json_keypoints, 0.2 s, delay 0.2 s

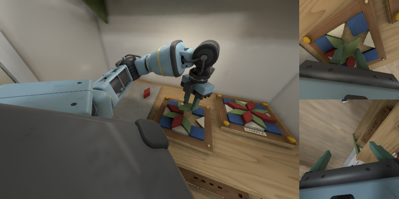R 412 -132 1062, 0 0 -100, 0 100 0, 110. L 466 323 905, 0 0 -100, 6 -100 0, 35. Base. Head 68 39. Camera 182 80 1201, 29 72 -63, 93 -37 0
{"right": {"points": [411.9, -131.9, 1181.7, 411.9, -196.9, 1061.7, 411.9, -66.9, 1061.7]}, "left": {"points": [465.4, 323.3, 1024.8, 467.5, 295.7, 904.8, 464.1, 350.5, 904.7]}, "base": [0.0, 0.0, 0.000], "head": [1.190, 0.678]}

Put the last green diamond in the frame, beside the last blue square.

{"right": {"points": [411.5, -131.9, 1181.6, 411.5, -196.8, 1061.6, 411.5, -66.8, 1061.6]}, "left": {"points": [480.5, 303.0, 1020.6, 481.1, 280.1, 900.7, 481.2, 325.1, 900.6]}, "head": [1.188, 0.677]}
